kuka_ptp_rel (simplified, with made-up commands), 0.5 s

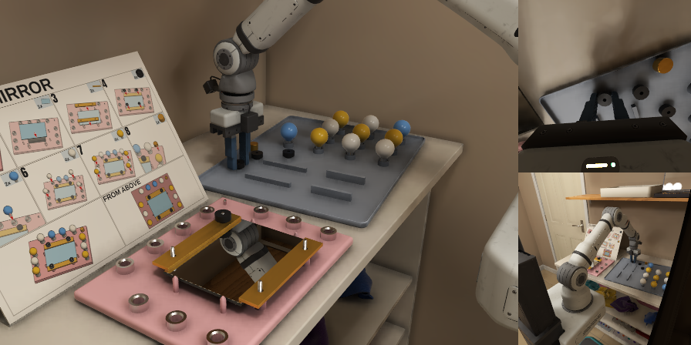R joints 0 54 78 0 48 8, 705 0 20, 0 0 -100, -14 -99 0, 26. Torso joints 510. Base. Camera 59 841 475, 52 -74 -41, -82 -58 0

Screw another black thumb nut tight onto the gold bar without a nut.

PTP_REL {A1 -2.35, A2 -1.49, A3 1.76, A4 0.07, A5 -0.28, A6 -1.42}
GRIP(0.0)
